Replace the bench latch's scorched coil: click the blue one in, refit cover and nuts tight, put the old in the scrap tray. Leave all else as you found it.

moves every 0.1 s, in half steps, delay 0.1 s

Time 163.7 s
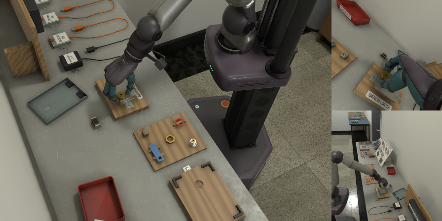C553 R479737442501600501421501439030t515524624i524569625m506569625r490540566l478539559e555631502

R501496503499434502500
R502498501498414499500
R501498503498392499500
R499496502498376499500
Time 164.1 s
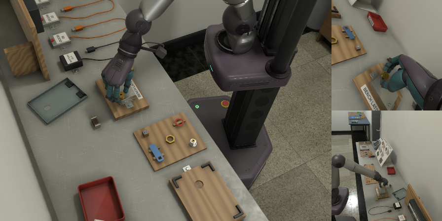C553 R479737441500600501451501413030t515524624i524569625m506569625r490540566l478539559e545633511

R499496502497368501500
R501498503498364499500
R500500504498362499500
R500502504500362500500
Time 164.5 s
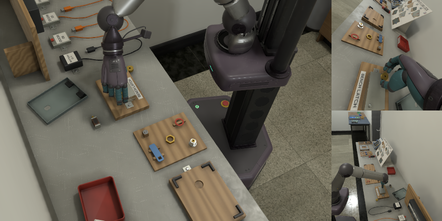C553 R478736441500600500525500403030t515525624i524569625m506569625r490540566l478539559e526644519

R500502504500362500500
R500502504503362499500
R500502504503364499500t500505500i500496500m500496500
R501502503504364501500
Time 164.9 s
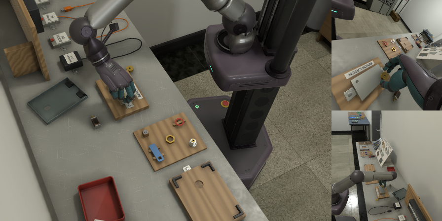C553 R478736441500600499589500453030t515525624i524569625m506569625r490540566l478539559e509658513

R502502501504368501500t500505500m500496500
R504500501504404501500t500504500i500496500m500496500
R504500501504448500500t500500499i500496500m500496500
Rt500502499i500501500m500501500
